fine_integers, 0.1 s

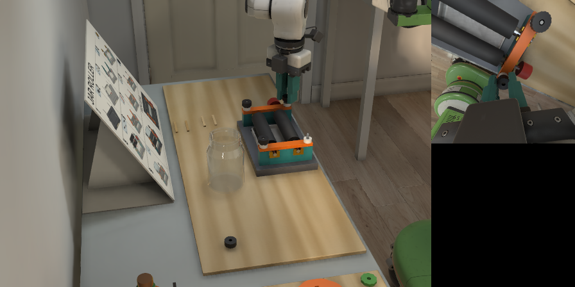R 620 -9 98, 0 0 -100, 68 -73 0, 20. Base. Camera 884 1283 796, -6 -84 -54, -100 8 -3
61953,-920,9775,29219,11527,12,2038,0,0,0

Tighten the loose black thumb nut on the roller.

61865,-918,9745,31139,4115,7,1254,13,20,-2
